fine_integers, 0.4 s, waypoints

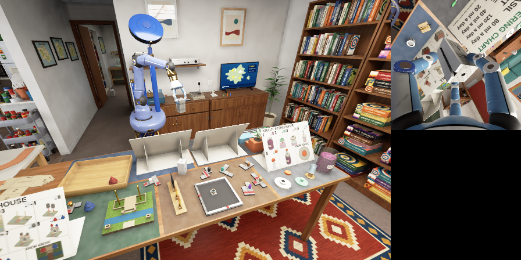R 429 282 422, 37 14 -92, 88 25 40, 61, tips 0 -47 147, 31 15 152, -32 16 152. Base. Camera 1598 16 801, -84 28 -47, 32 95 -2
42886,28153,42190,17232,23030,5021,6144,0,-4686,14685,3059,1512,15215,-3157,1554,15244,0,0,0

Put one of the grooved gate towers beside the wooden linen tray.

47146,13762,42236,19254,21237,4198,4752,0,-4695,14686,2377,1414,15110,-2458,1448,15146,-3,10,0
